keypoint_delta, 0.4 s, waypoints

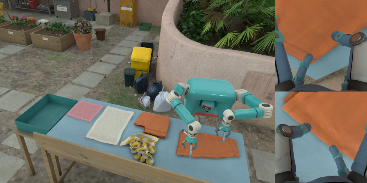R 461 1227 1135, 0 100 -2, 99 0 -12, 49, tips 0 -31 123, 96 0 109, 0 31 123, -96 0 109. L 754 1203 1260, 1 100 1, -97 1 23, 51, tips 0 32 123, 92 0 112, 0 -32 123, -90 0 114. Base. Camera 2095, 3 54 84, 100 -5 0

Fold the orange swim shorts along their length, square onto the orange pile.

R631495483494499501500499484t500500500i500500500m500500500r500500500 L394512577503499498495499500t500500500i503500497m500500500r496500497 B500500500
